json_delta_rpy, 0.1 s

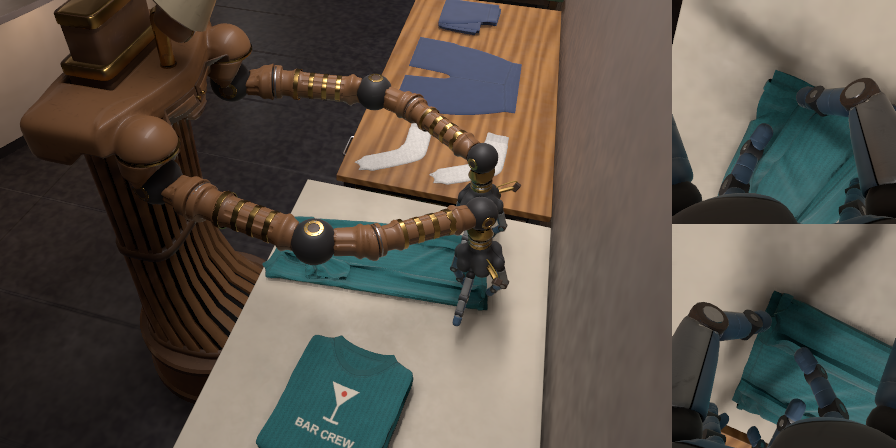R 938 -124 871, 15 2 -99, -95 29 -14, 45, tips 0 -32 179, 146 0 157, 0 32 178, -146 0 157. L 919 90 871, 14 1 -99, 95 -29 13, 45, tips 0 32 179, 146 0 157, 0 -32 179, -145 0 158. Base. Camera 814 -1178 2131, -18 67 -72, 96 26 0

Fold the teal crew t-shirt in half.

{"right": {"position": {"x": 2.3, "y": 0.1, "z": -6.5}}, "left": {"position": {"x": 2.6, "y": -0.4, "z": -6.4}}}
